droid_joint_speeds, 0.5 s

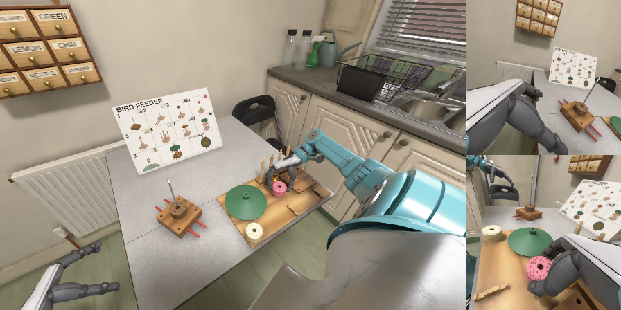R joints 11 55 8 51 100 -88 -63, 342 -522 796, -25 43 -87, 86 50 0, 49, tips 15 15 124, 22 79 126, 4 80 125. L joints 11 18 -22 117 40 -52 46, 453 32 895, 0 -82 -57, -100 0 0, 96, tips 15 12 123, 21 -106 124, 4 -106 125. Torso joints 304. Base. Head -45 41. Camera 130 -60 1368, 54 -54 -65, -70 -71 0

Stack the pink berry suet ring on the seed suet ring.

[-0.10, 0.03, 0.07, 0.15, 0.04, 0.01, 0.09, 0.64, 0.000, 0.000, 0.000, 0.000, 0.000, 0.000, 0.000, 0.000, 0.000, 0.00, 0.00, 0.00, 0.00, 0.00, 0.00, 0.00, 0.00, 0.000, 0.000, 0.000, 0.000, 0.000, 0.000, 0.000, 0.000, 0.000, 0.000, 0.000, 0.000, 0.000, 0.00, 0.00]
